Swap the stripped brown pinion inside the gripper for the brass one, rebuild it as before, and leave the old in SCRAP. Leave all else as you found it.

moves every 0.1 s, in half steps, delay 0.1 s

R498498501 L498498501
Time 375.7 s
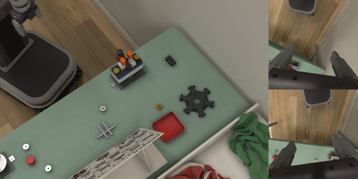C564 R373879510500600500557500582094e318782528 L421876571499600501557500582094e370783602

B502501499
B509505495
B519510489
B528515483
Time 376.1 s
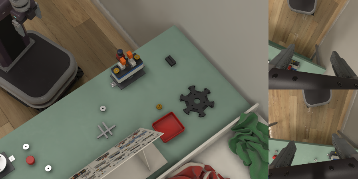C564 R374879509501600500558500581094e321782527 L423875569500600501559500581094e375783600

B537519478
B544522474
B551526470
B556528467
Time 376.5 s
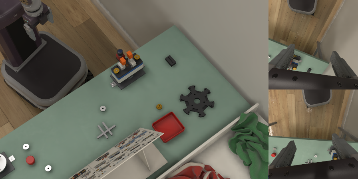C564 R389879502501600500564500577094e336782524 L443876558499600501564500577094e395783593

B561530464
B563531463
B564532462
B563531463
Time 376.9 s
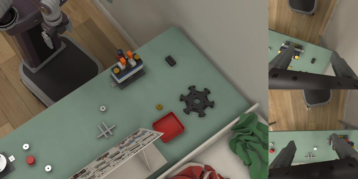C564 R410879490500600500572500570094e359782518 L469876540499600501572500569094e425783580

B560530464
B557529466
B552526469
B546523473
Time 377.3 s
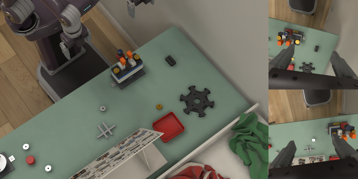C564 R427879477500600500578500562094e379782510 L491876521499600501579500562094e451783565

B537519478
B529515483
B520511488
B510506494
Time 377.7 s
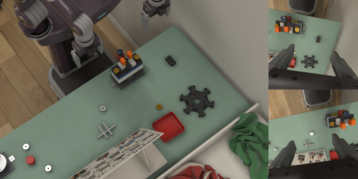C564 R436879469500600500581500558094e389782505 L502876510499600501582500558094e464783556

hold
hold
hold
hold
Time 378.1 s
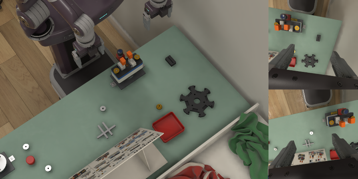C564 R436879469500600500581500558094e390782504 L502876510499600501582500557094e465783556

hold
hold
hold
hold
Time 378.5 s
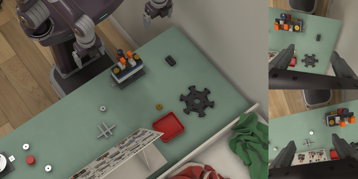C564 R436879469500600500581500558094e390782504 L502876509499600501582500557094e465783556

R499504501 L499504501
R499520501e501518499 L499518501e501518499
R499536501e500536500 L500536500e500536500
R499542501e499546501 L500544500e499546501
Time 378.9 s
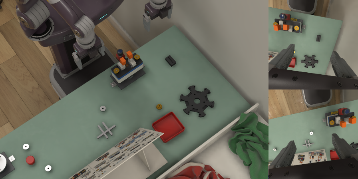C564 R436884469500600500581500558094e391786504 L502880509499600501582500557094e465787555

R500538500e499544501 L499538501e499544501
R499526501e499532501 L499524501e497532503
L499510501
hold
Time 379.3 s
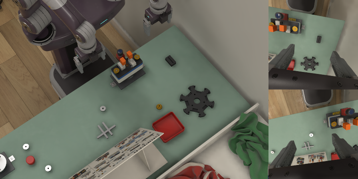C564 R436889469500600500581500558094e390793504 L502886509499600501582500557094e465793556

hold
hold
hold
R504506504501508499460 L493508498499492501460
R510514508504516496460 L487516495497484506460
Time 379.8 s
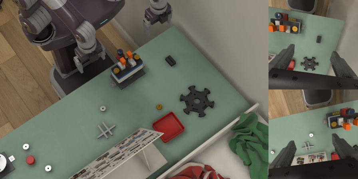C564 R436889469500600500582500558094e390792504 L502886509499600501582500558094e465793555

R516522512508530490460 L482526492494468511464
R522526515513544488482 L478532490491454514500
R525530518518558487500 L475538490491440519500
R525530518522568485500 L474538489492432524500
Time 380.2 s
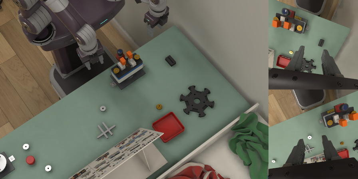C564 R440894471507600506593491535046e393794501 L498892508492600495563509577046e467795553

R523528519525572486500 L474536486494428529500
R525526518529572487500 L472534487496428531500
R525526518533570489500 L475532488498428534500
R525526518534570490500 L475532488500428535500
